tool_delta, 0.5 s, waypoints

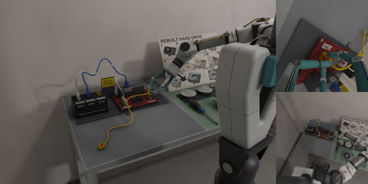R 83 569 1050, -62 73 -30, -65 -68 -33, 26, tips 0 19 188, 16 13 202, -14 13 201. Base. Camera 607, 0 47 89, 100 -1 0

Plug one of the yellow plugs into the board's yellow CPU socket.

R501504495502501500480t500486508i485494496m514493496 B500500500
